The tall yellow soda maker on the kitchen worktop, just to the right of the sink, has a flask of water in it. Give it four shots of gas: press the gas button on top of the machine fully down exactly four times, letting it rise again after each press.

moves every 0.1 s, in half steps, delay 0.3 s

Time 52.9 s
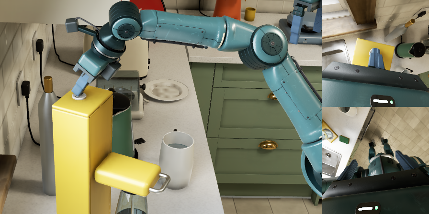C530 R598624567500600500568500573110e664595591 L460643512453586518537500593000e559611513

L500516500
L498526501
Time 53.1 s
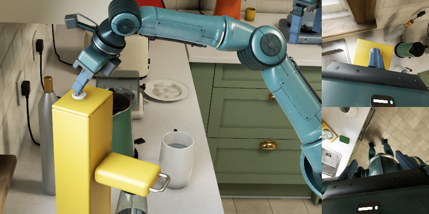C530 R598624567500600500568500573110e664595591 L461641512453587518537500593000e559611512

L498526501
L498518501
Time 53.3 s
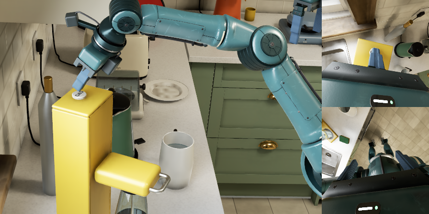C530 R598624567500600500568500573110e664595591 L461641512453587518537500593000e559611512

hold
L500504500
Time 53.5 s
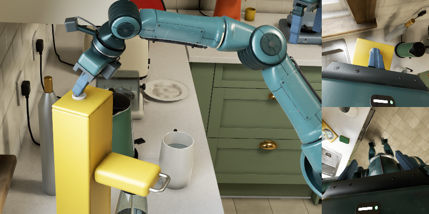C530 R598624567500600500568500573110e664595591 L460643512453586518537500593000e559611513

L500490500
L502478500
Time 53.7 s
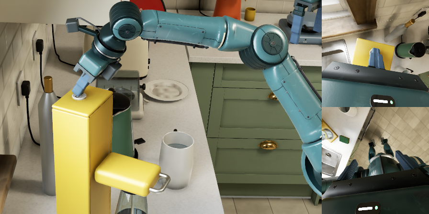C530 R599624567500600500568500574110e664594591 L460643512452586518537501593000e559611513

L502476499
L500494498
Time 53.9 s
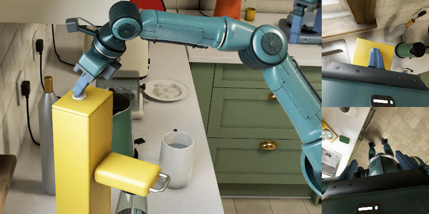C530 R598624567500600500568500573110e664595591 L460643512453586518537500593000e559611513

L498518500
L498528501
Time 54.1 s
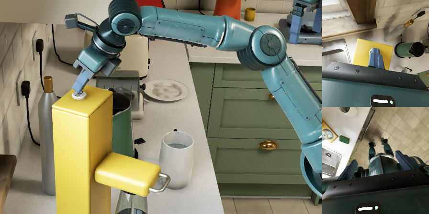C530 R598624567500600500568500573110e664595591 L461641512453587518537500593000e559611512

L498524501
L500516502
